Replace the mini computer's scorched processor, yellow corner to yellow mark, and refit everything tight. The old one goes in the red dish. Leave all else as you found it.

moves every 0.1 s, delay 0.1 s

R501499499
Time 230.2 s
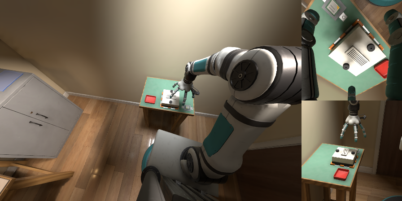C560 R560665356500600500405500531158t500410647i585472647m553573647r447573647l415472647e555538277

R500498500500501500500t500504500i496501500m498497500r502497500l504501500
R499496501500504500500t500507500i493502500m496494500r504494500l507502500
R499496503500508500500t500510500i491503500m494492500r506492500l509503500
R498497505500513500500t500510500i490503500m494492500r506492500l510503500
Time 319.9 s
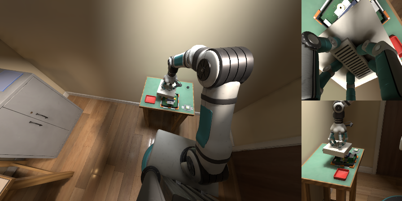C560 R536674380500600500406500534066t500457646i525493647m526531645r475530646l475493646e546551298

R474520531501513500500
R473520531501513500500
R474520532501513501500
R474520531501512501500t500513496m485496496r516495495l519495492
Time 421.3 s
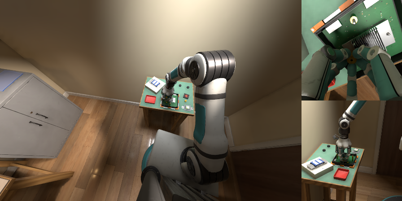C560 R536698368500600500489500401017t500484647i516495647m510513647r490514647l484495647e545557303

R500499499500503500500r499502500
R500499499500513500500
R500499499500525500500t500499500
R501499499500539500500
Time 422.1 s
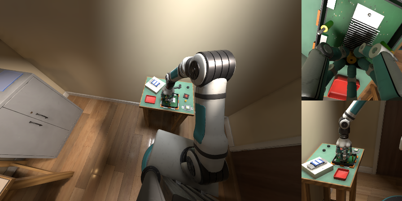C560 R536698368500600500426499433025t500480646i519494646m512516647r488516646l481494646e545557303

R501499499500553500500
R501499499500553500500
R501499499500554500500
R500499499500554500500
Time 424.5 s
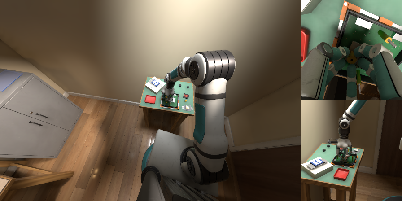C560 R536698368500600500566500425025t500480646i519494646m512516647r488516646l481494646e545557303

R500501499501520500500t500504500i496501500m497496500r502497500l504501500
Rr503496500
R500499498500501500500t500505500i496501500m497495499l504501500
R501499498500499500500t500505500i496502500m496495500r503496500l505502500
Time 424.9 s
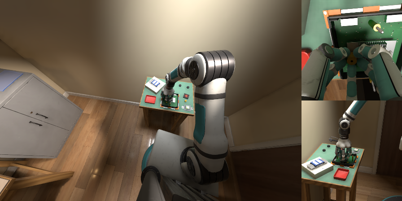C560 R535698369500600500537501407019t500482646i517494646m510514647r489514647l483494647e545557304

R501499499500491500500t500504500i496502500m499499500r503496500
R501499499500479500500t500499500i501500500r500500499
R501500499500465500500t500503498i495501497m497495496r504496497l505502497
R501500499500453500500t500507496i491502495m494490494r507492494l509503494
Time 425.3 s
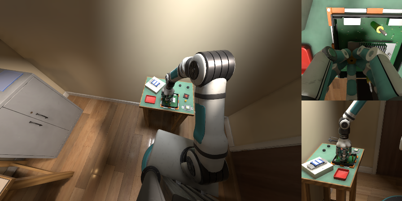C560 R536698369500600500545500411015t500485647i515495647m509513648r490513648l485495648e545557304

R501499499500448500500t500510495i487504493m492488492r509489493l512505492
R500499499500447500500t500509495r508490493
R500499499500446500500m493489493
R501498499501446500500
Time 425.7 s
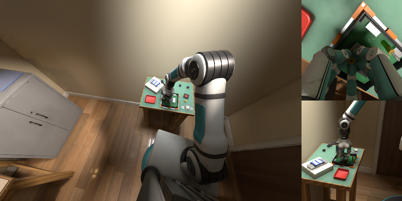C560 R536698368500600500595500468013t500486646i514496646m508511647r492512646l486495646e545557304

R501498499501447501500i489503494
R501499499500447500500
R501499499500446500500
R500498499500446500500
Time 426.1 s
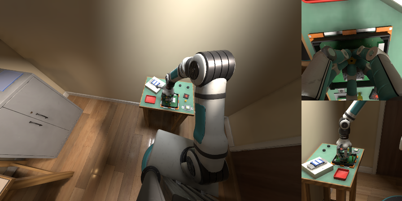C560 R536698368500600500590500545013t500485646i514495646m508511646r492511646l486495646e545557304

R501499499500446500500
R501499499500446500500
R501498499500447500500m494489493l510506493
R501499499500447500500
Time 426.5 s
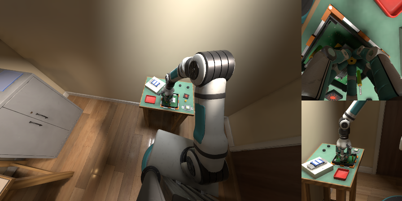C560 R536698368500600500531500595013t500486646i514495646m508511647r492512646l486495646e545557304

R501499499500446500500
R501499499500446500500
R500499499500446500500
R500499499501446500500i488503493m493489493r505490494l510505494
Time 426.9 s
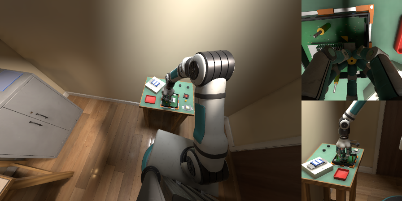C560 R536698368500600500455500589013t500486646i514495646m509511647r492512646l486495646e545557304

R501499499501447500500
R501498499500447500500
R501499499500446500500
R501499499500446500500
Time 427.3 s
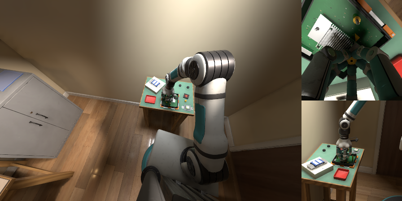C560 R536698368500600500408500540013t500486646i514495646m509511647r492512646l486495646e545557304

R501498499501446500500
R500499499501446500500
R500499499500447500500
R501499499500447500500
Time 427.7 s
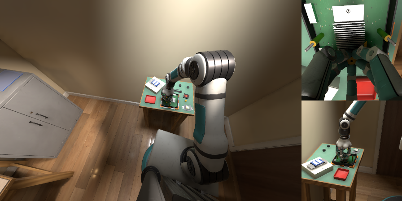C560 R536698368500600500411500454013t500486646i514495646m509511647r491512646l486495646e545557304

R501499499500446500500
R500499499501452500500t500504498i494502497m497494497r503495497l505503497
R500499499501462500500t500499500i500500501m500499500r501500500l501500500
R501498499500475500500i501500500m501500500r500501500l499500500
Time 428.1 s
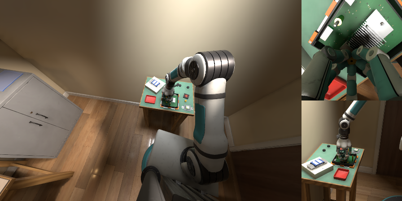C560 R536698368500600500467500406013t500486646i514495646m509511647r491512646l486495646e545557304

R501497499500489500500t500499500m500501500r500501500
R501497499i501500499m501501499r499501499l499500499
Rt500499499i501499499l499500499
Rt500497499i503499499m502502499r498502499l497499499
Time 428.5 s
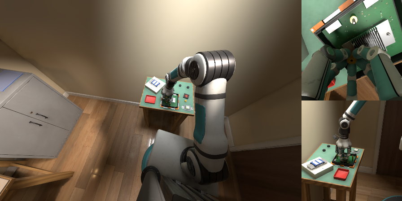C560 R536698368500600500489500401017t500484646i515495646m510513647r490514647l484495646e545557303

Rt500497500i503499500r498502500l497499500
Rm502503500
R500499499500506500500l499500501
R500499499500517500500
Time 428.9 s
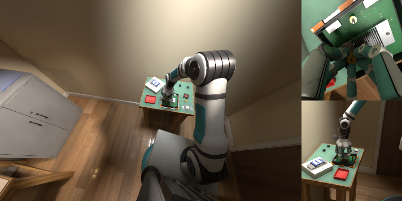C560 R536698368500600500489500401022t500481646i518494646m511515646r489515646l482494646e545557303

R500499499500530500500t500499500
R501499499500543500500
R501499499500551500500
R501499499500553500500r500501500l499500500
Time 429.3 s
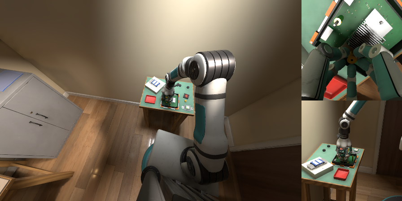C560 R536698368500600500450500414024t500480646i518494646m512516646r488516646l481494646e545557303

R500499499500553500500
R500499499500554500500
R500498499500554500500
R501498499500554500500
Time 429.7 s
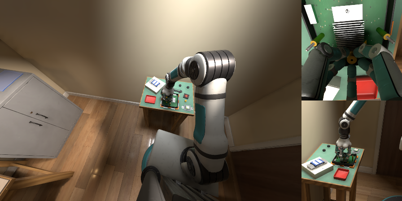C560 R536698368500600500403500474024t500480646i518494646m512516646r489516646l481494646e545557303

R501499499500553500500
R501499499500553500500
R500499499500554500500
R500499499500554500500
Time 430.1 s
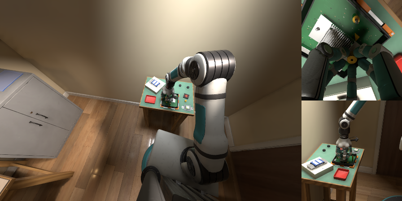C560 R536698368500600500414500550024t500480646i518494646m512516646r488516646l481494646e545557303

R501499499500553500500
R501499499500553500500
R501499499500554500500
R500499498500554500500
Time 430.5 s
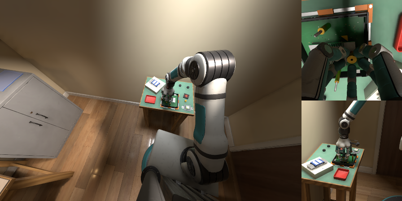C560 R536698368500600500475500597024t500480646i518494646m512516646r488516646l481494646e545557303

R500499498500553500500
R501499499501553500500
R501499499501554500500
R501499499500554500500
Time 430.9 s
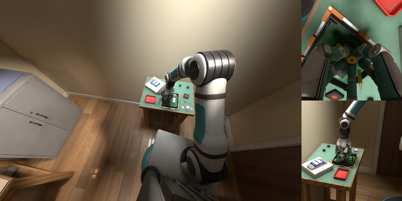C560 R536698368500600500551500586024t500480646i518494646m512516646r488516646l481494646e545557303

R500499499500553500500
R500499499500553500500
R500499499500554501500
R501498499500554501500
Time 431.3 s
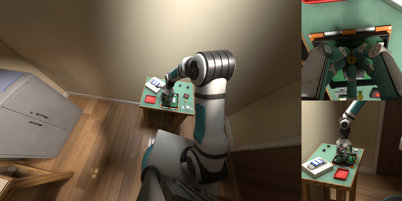C560 R535698368500600500597500525024t500480646i518494646m512516646r488516646l481494646e545557303

R501499499500553500500
R501499498500553500500
R500500499500554500500
R501500499500551500500
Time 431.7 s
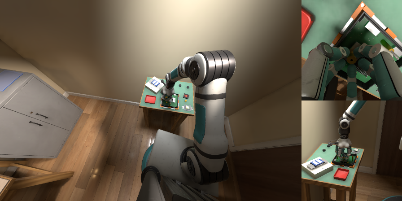C560 R536698368499600500586500449024t500480646i518494646m512516646r488516646l481494646e545557303

R501501499500541500500
R501500499500529500500t500502500i499501500m499499500r501499500l502500500
R500500499500515500500t500504500i497501500m497497500r502496500l504501500
Rl504501500
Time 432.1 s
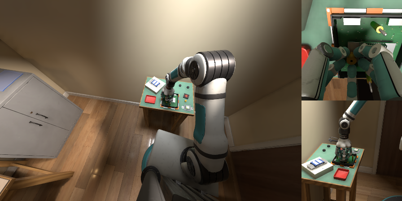C560 R536698368499600500541500409024t500480646i518494646m512516646r489516646l481494646e545557304

Rt500504500i496501500m497496500r502496500l505502500
R501499498500496500500t500504500i496501500m497496500r503496500l505502500
R501499498500486500500t500504500m497496500r501500500l505502500
R501499499500473500500t500501500i498501499m499498499r502498499l503501499
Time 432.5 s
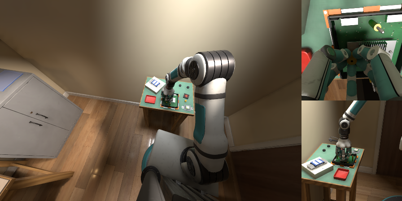C560 R536698368499600500539500408016t500485647i515495647m509513647r490513647l485495647e545557304

R501499499500460500500t500504497i494502496m497494496r504494496l507503495
R501500499500451500500t500507495i490503493m494490492r507490493l512504492
R500499499501447500500t500508495i489504494m493490493r507490493l512505492
R500498499501446500500m494490494
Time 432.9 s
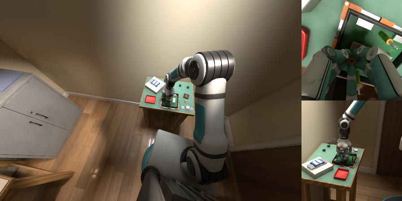C560 R536698368500600500581500441013t500485646i514495646m508512646r491512646l486495647e545557304

R501498499500447500500
R501498499500447500500i490503494
R501498499500446500500l511506493
R501498499500446500500
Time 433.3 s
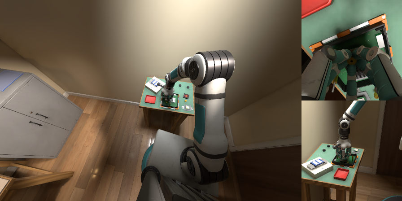C560 R536698368500600500600500505013t500486646i514495646m508512646r491512646l487495646e545557304

R501499499500446500500
R501499499500447501500
R500498499500447501500
R500498499500446500500
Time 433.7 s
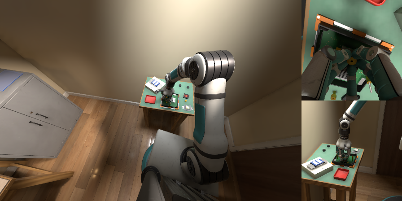C560 R536698368500600500559500581013t500486646i514495646m508512646r491512646l487495646e545557304

R500499499501446500500
R501499499501446500500
R501498499500446500500
R500498499500446500500
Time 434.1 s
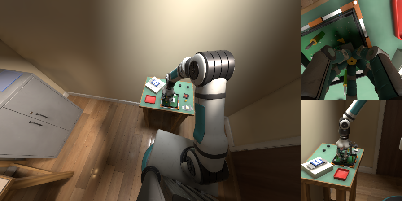C560 R536698368500600500484500599013t500486646i514495646m508512646r491512646l487495646e545557304

R500499499500447500500
R501499499500447500500
R500498499500446500500
R500499499501446500500
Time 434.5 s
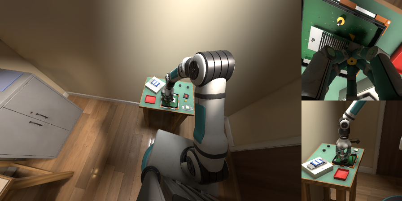C560 R536698368500600500419500558013t500486646i514495646m508512646r491512646l487495646e545557304

R501499499501446500500
R501498499500447500500
R501499499500447500500i490504494m495489493r505491494
R501499499500446500500
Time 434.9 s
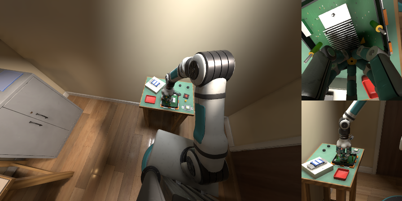C560 R536698368500600500401500483013t500486646i514495646m508512646r492512646l487495646e545557304

R500498499501446500500
R500499499501446500500
R501499499500448500500t500506497i492504496m495492495r504493496l509504495
R501499499500456500500t500502499i497501498m498497498r502497498l503502498
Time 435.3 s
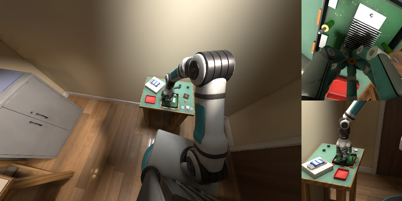C560 R536698368500600500435500424013t500486646i514495646m509512646r491512646l487495646e545557304

R501498499500467500500t500499500i500499500m500501500r500501500l499500500
R501497499500481500500i501499500
R500497499t500499500m501500500r500501500
R500497499t500499500i501500500m501500500l500500499
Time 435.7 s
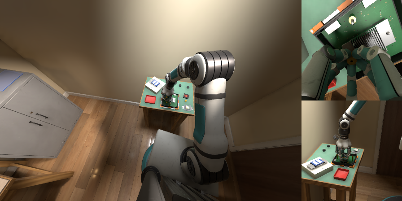C560 R536698368500600500488500401016t500484646i515495646m509513647r490513646l485495647e545557304

Rt500497500i503499500m502501500r498502500l498499500
Rm502502499l497499499
Ri502500500l498499500
Rt500499500i501500500m501502500l498500500
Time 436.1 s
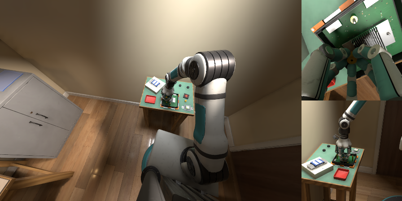C560 R535698368500600500489500401020t500482646i517494646m510514646r489515646l483494646e545557303

R501498498500509500500t500499500i501500500
R501498498500521500500r500501500
R501498499501536500500l499500500
R501499499500547500500
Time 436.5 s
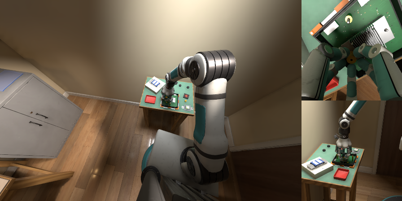C560 R536697368500600500475500403023t500481646i518494646m511516646r489515646l482494646e545557303

R501499499500552500500
R501499499500553500500t500499500
R500499499500553500500r499500500
R500499498500553500500
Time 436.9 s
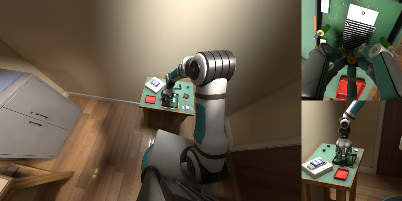C560 R536697368500600500417500444023t500480646i518494646m511516646r489516646l481494646e545557303

R501499499500553500500
R501499499500554500500
R501499499500554500500
R500499499500553500500
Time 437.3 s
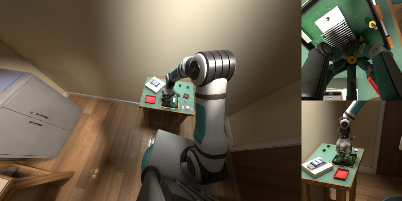C560 R536697368500600500402500519024t500480646i518494646m511516646r488516646l481494646e545557303

R500499499500553500500
R500499499500553500500
R501499499500553500500
R501499499500554500500
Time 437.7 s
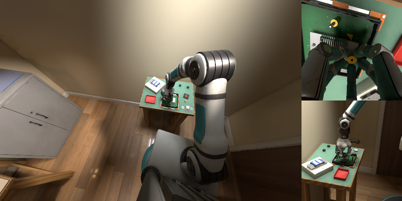C560 R536697368500600500436500577024t500480646i518494646m511516646r488516646l481494646e545557303

R501499499500554500500
R500498499500553500500
R500498499501553500500
R501499499501553500500
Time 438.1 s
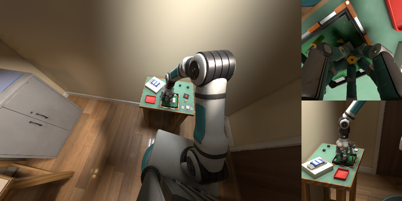C560 R536697368500600500509500600024t500480646i518494646m511516646r488516646l481494646e545557303

R501499498500553500500
R501499498500554501500
R500499499500554500500
R501499499500553500500
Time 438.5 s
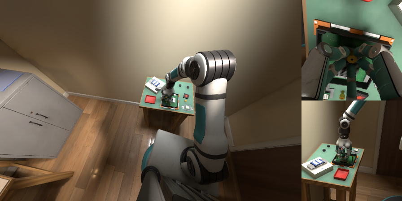C560 R536697368500600500583500556024t500480646i518494646m511516646r488516646l481494646e545556303

R500500499500553500500
R501500499500552500500
R501500499500543500500
R501501499500532500500m500499500r501499500
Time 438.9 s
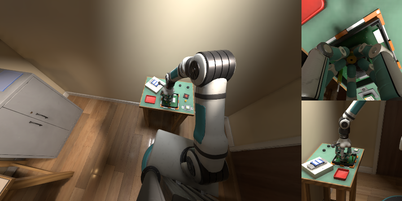C560 R536698368500600500598500482024t500480646i518494646m511516646r488516646l481494646e545557303

R500500499501518500500t500504500i497501500m498496500r503497500l504501500
hold
R500499498500501500500t500504500i497502500m497496500r503496500
R501499498500499500500t500504500i496502500m497496500r503496500l504501500
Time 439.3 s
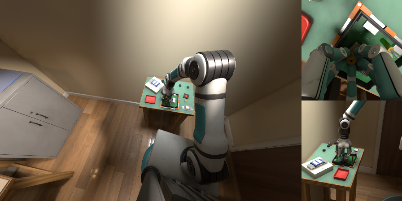C560 R536698368500600500588500453021t500481646i517494646m511514647r489515647l482494646e545557303

R501499499500490500500t500502500m498498500r503496500l504502500
R501499499500479500500t500499500i496501500m500501500r500500499l499500500
R501500499500465500500t500503498i497501498m497496497r503496497l504502497
R501500499500453500500t500507496i492502495m494492494r506492494l508503494
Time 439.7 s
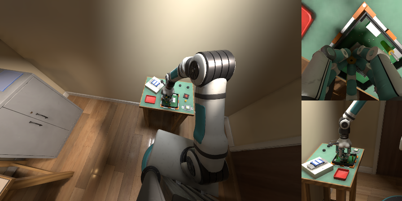C560 R536698368500600500594500466016t500483647i515495647m509512647r491512648l485495647e545557303

R500499499500448500500t500510495i489503493m492489493r509490493l512504493
R500499499500447500500
R501499499500446500500t500508496m493490494
R501499498500446500500i489502494
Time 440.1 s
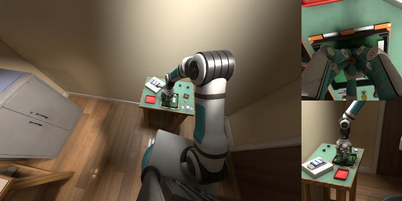C560 R536698368500600500593500537013t500485646i514496646m508511646r491511646l486495646e545557304

R501499498500447500500
R501499498500447500500
R501499499500447500500
R501499499500447500500i489501494l509505495
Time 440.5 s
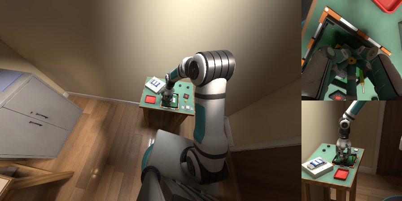C560 R536698368500600500539500592013t500485646i514496646m508511646r492511646l487495645e545557303

R501499499500446500500
R501499498500446500500
R501499498500447500500
R501499499500447500500
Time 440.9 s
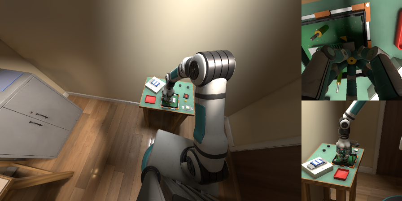C560 R536698368500600500472500596013t500485646i514496646m508511646r492511646l486496646e545557303

R501499499500447500500
R501499499500446500500
R501499499500446500500m492490493l510502495
R501499499500447500500
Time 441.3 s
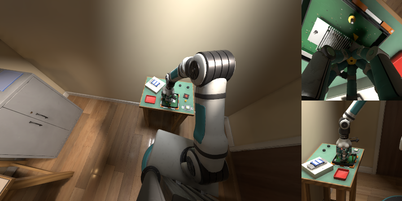C560 R536698368500600500413500548013t500485646i514495646m509511646r492511646l486497646e545557304

R501499499501447500500
R500499499501447500500
R500499499501447500500
R501499499500446500500i489504494l511501495
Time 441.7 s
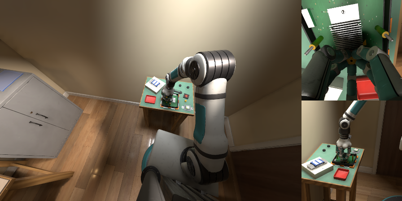C560 R536698368500600500407500463013t500485646i514495646m509510646r492511646l486496646e545557304

R501499499500446500500
R501499499500448500500
R501499499501457500500
R501499499501468500500
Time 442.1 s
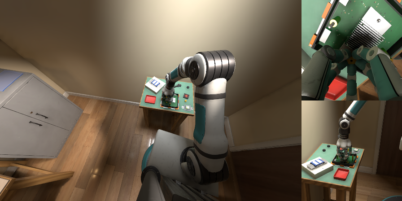C560 R536698368500600499460499408013t500485646i514496646m509511646r492511646l486495646e545557304

R501498499500482500500
R500497499500493500500
R500496500m492491494l511503494
R501496499
